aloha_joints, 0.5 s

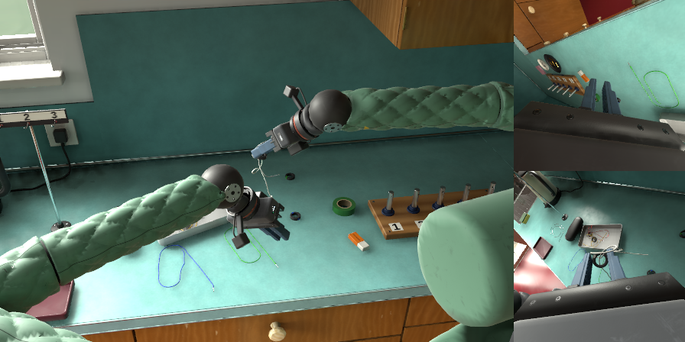R joints 104 34 -92 112 -107 50 58, 784 86 255, 51 56 -66, 58 -78 -22, 28. L joints 93 57 -90 126 104 -55 27, 627 92 131, 5 -61 -79, 65 62 -43, 13. Torso joints 631. Camera -200 372 889, 80 -22 -56, -28 -96 -2
[1.631, 0.987, -1.572, 2.207, 1.814, -0.959, 0.464, 0.12, 1.812, 0.590, -1.608, 1.952, -1.874, 0.869, 1.007, 0.25, 0.631]

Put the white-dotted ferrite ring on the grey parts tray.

[1.710, 1.004, -1.652, 2.185, 1.710, -1.114, 0.802, 0.12, 1.836, 0.347, -1.653, 1.674, -1.800, 0.917, 0.782, 0.01, 0.630]
